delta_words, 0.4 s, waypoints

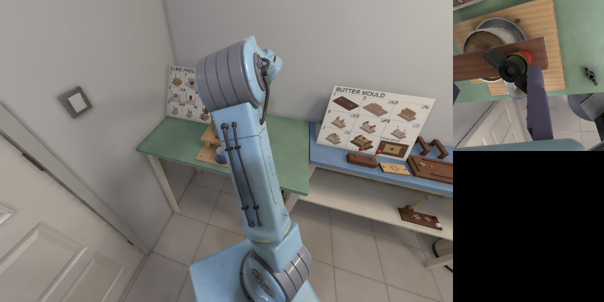R 122 394 660, -1 91 41, 93 15 -32, 72. Base. Head -23 46. Camera 677, 0 72 70, 100 0 0

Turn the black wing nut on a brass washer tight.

R right 5 up 25 tipaway 0 close 33 B500500500
